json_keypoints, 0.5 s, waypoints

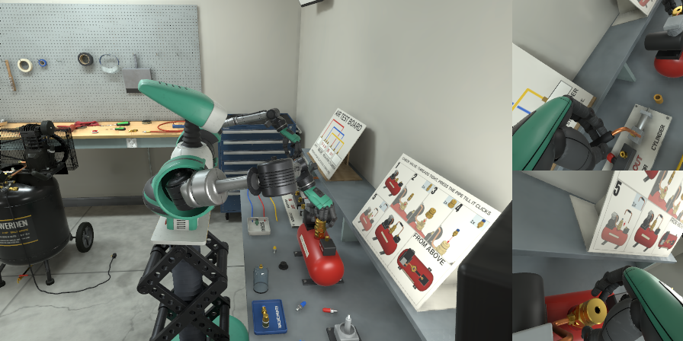R 486 -89 204, 0 1 -100, 77 -64 -1, 44, tips 15 17 124, 24 76 126, 6 76 125, -10 40 66, -21 39 59. L 443 351 302, 1 0 -100, -87 50 0, 8, tips 14 -35 123, 23 -58 125, 6 -58 125, -10 -43 56, -22 -42 51. Base. Camera 184 -1119 818, 6 93 -37, 100 -6 0
{"right": {"points": [486.4, -90.8, 324.1, 461.2, -68.7, 204.5, 510.5, -110.0, 203.8], "thumb": [14.8, 17.0, 124.3], "index": [23.8, 76.3, 125.6], "middle": [6.4, 76.4, 125.2], "ring": [-9.7, 40.3, 65.7], "little": [-21.5, 38.8, 59.4]}, "left": {"points": [441.8, 350.9, 421.9, 430.5, 358.4, 301.8, 454.9, 344.3, 302.0], "thumb": [14.4, -34.8, 123.4], "index": [22.9, -57.5, 125.0], "middle": [6.0, -58.4, 125.1], "ring": [-10.1, -43.1, 55.8], "little": [-22.2, -42.2, 50.6]}, "base": [0.0, 0.0, 0.000]}

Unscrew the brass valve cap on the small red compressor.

{"right": {"points": [486.4, -89.4, 324.4, 496.6, -59.2, 204.3, 474.6, -119.5, 204.5], "thumb": [14.7, 17.3, 124.3], "index": [23.6, 76.9, 125.6], "middle": [6.2, 76.8, 125.2], "ring": [-9.8, 39.9, 66.2], "little": [-20.7, 39.5, 59.5]}, "left": {"points": [441.9, 350.5, 422.0, 434.3, 355.9, 301.9, 451.6, 345.9, 302.0], "thumb": [16.3, -46.8, 119.4], "index": [22.6, -51.1, 122.9], "middle": [5.8, -53.8, 123.0], "ring": [-10.2, -43.2, 55.7], "little": [-21.8, -42.3, 50.7]}, "base": [-0.1, 0.0, 0.000]}
